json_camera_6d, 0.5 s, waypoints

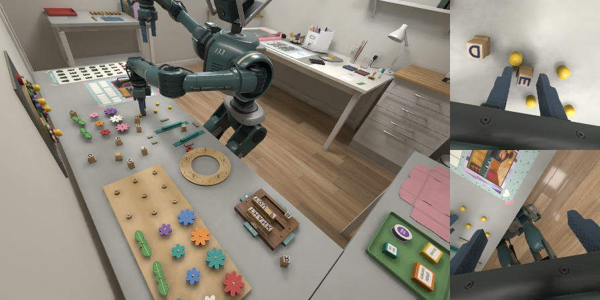R -381 -575 1044, -13 73 67, 9 -66 74, 110. L -396 -199 995, -13 74 66, -18 -67 72, 34. Base. Camera 598, 13 -74 -66
{"right": {"position": [-0.381, -0.575, 1.044], "rotation": [-0.988, -0.154, -0.017, 0.090, -0.661, 0.745], "gripper": 0.110}, "left": {"position": [-0.396, -0.199, 0.995], "rotation": [-0.975, 0.023, -0.222, -0.180, -0.669, 0.721], "gripper": 0.034}, "base": [0.000, 0.000, 0.000]}

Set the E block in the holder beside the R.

{"right": {"position": [-0.381, -0.575, 1.044], "rotation": [-0.988, -0.154, -0.017, 0.090, -0.661, 0.745], "gripper": 0.110}, "left": {"position": [-0.397, -0.195, 0.998], "rotation": [-0.975, 0.021, -0.223, -0.180, -0.670, 0.720], "gripper": 0.011}, "base": [0.000, 0.000, 0.000]}
